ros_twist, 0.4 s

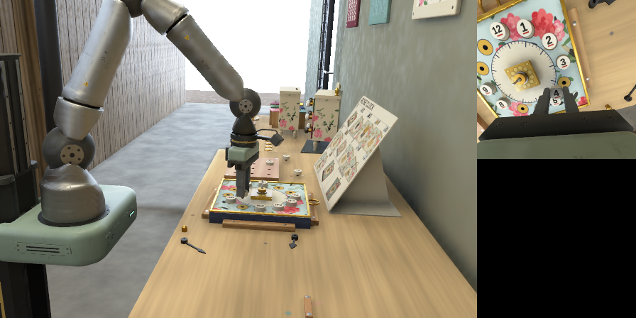R 443 107 69, 0 0 -100, -25 -97 0, 25. Base. Camera 519 -937 453, -8 96 -28, 100 9 3

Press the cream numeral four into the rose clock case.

twist: {linear: {x: 0.002, y: -0.041, z: -0.016}, angular: {x: 0.01, y: 0.00, z: 0.07}}
gripper: {position: 0.000}
cmd_vel: {linear: {x: 0.000, y: 0.000}, angular: {z: 0.000}}
